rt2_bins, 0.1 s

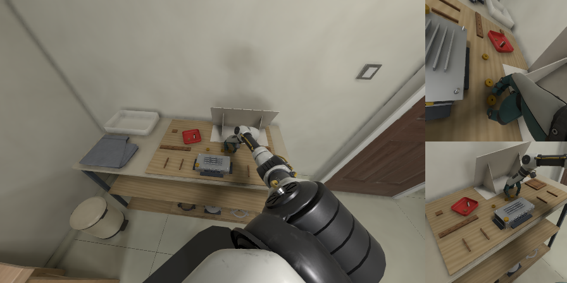R 470 -547 36, 0 0 -100, 98 20 1, 38, tips 15 20 124, 24 73 125, 7 74 125, -10 40 66, -21 39 60. Base. Head -39 45. Camera 54 -57 760, 55 -44 -71, -63 -78 0

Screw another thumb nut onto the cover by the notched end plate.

0 128 128 127 128 128 128 153 128 128 128 128 128 128 128 128 128 128 128 128 128 128 128 128 128 128 128 128
